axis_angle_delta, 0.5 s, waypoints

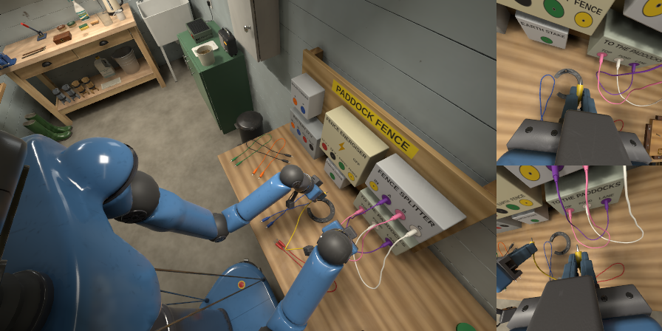R 541 -6 258, 46 20 -86, 5 -98 -20, 11. L 585 165 198, 50 -14 -85, 0 -99 17, 11. Base. Camera 277 -117 1024, 12 55 -83, 89 -42 -15

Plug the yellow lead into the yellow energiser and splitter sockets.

right position: 3.4 3.2 0.8; rotation: -0.34 0.34 -0.87 4.2; gripper: 0.0
left position: 7.0 1.4 -0.8; rotation: -0.10 -0.77 -0.63 1.1; gripper: 0.0
base: 0.0 0.0 0.0
